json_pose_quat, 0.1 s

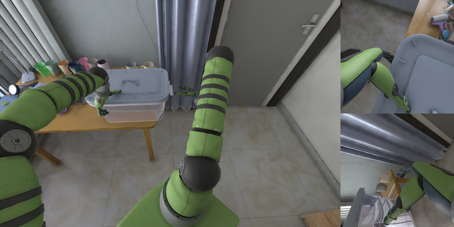R 496 -664 109, 93 37 4, 36 -85 -39, 118, tips 15 -28 141, 23 110 144, 6 110 144. L 648 -273 195, 26 -58 -77, -6 -81 59, 118, tips 15 29 140, 23 -110 144, 6 -110 144. Camera 24 -60 805, 42 -47 -78, -74 -67 0
{"right": {"position": [0.496, -0.664, 0.109], "rotation": [0.276, -0.691, 0.007, -0.668], "gripper": 0.118, "thumb": [0.015, -0.028, 0.141], "index": [0.023, 0.110, 0.144], "middle": [0.006, 0.110, 0.144]}, "left": {"position": [0.648, -0.273, 0.195], "rotation": [0.309, 0.942, 0.013, 0.134], "gripper": 0.118, "thumb": [0.015, 0.029, 0.140], "index": [0.023, -0.110, 0.144], "middle": [0.006, -0.110, 0.144]}}

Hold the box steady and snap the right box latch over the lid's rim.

{"right": {"position": [0.508, -0.651, 0.110], "rotation": [0.277, -0.691, 0.002, -0.668]}, "left": {"position": [0.648, -0.273, 0.185], "rotation": [0.330, 0.930, 0.008, 0.158], "thumb": [0.015, 0.027, 0.141]}}
